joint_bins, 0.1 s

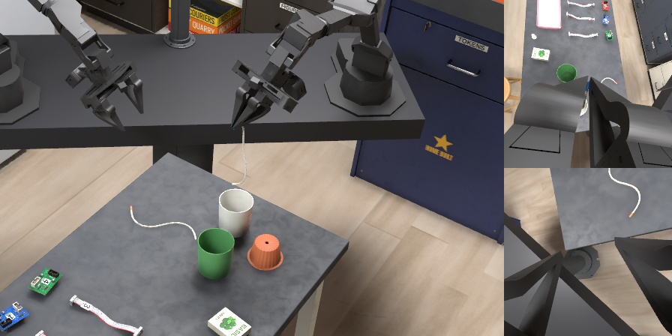R joints 49 -5 121 12 36 171, 306 -151 159, 23 45 -86, 78 -62 -11, 66. L joints 37 32 42 15 67 160, 530 52 311, 35 -57 -75, -83 -55 3, 3. Camera 1806 -175 1309, -74 15 -65, 14 99 8

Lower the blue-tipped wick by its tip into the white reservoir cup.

128 128 128 128 128 128 255 128 128 128 128 128 128 0
